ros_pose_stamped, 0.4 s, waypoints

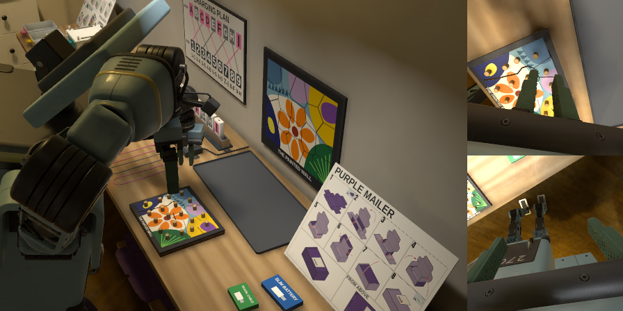R 256 -201 1294, 0 0 -100, 0 -100 0, 110. L 354 339 949, 0 0 -100, 94 -33 1, 21. Base. Camera 188 -1056 1873, 19 82 -54, 97 -22 0
right_pose: {position: {x: 0.2559, y: -0.2014, z: 1.2936}, orientation: {x: 1.000, y: 0.000, z: 0.002, w: 0.001}}
right_gripper: {position: 0.1100}
left_pose: {position: {x: 0.3543, y: 0.3390, z: 0.9493}, orientation: {x: 0.816, y: 0.578, z: 0.001, w: 0.002}}
left_gripper: {position: 0.0205}
base: {forward: 0.0000, left: 0.0000, turn_left: 0.000}

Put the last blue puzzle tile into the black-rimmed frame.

finished: true
